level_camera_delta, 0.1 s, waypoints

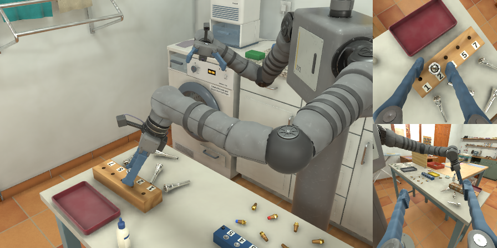R 65 436 1301, 0 7 -100, -97 -25 -2, 124. L -176 605 834, -48 88 1, 2 0 100, 52. Camera 695, -1 47 88, 100 3 0

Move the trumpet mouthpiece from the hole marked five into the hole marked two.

L500499500500500500500
